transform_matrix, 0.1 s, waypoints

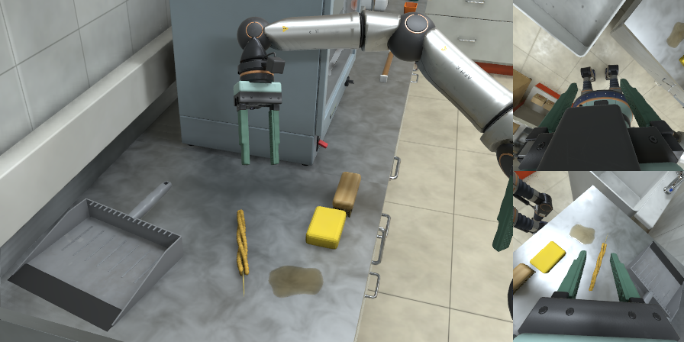R 421 -506 193, 25 57 -78, 97 -19 17, 44. L 348 -6 321, 0 0 -100, 0 -100 0, 80. Camera 814 246 736, -38 -74 -56, -89 46 0
right matrix: 0.055 0.968 0.246 0.421 0.800 -0.190 0.570 -0.506 0.598 0.166 -0.784 0.193; gripper: 0.044
left matrix: 1.000 0.000 0.004 0.348 0.000 -1.000 0.000 -0.006 0.004 0.000 -1.000 0.321; gripper: 0.080

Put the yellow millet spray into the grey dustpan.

right matrix: 0.154 0.951 0.268 0.434 0.748 -0.289 0.597 -0.517 0.645 0.108 -0.756 0.184
left matrix: 1.000 0.000 0.003 0.348 0.000 -1.000 0.000 -0.006 0.003 0.000 -1.000 0.321
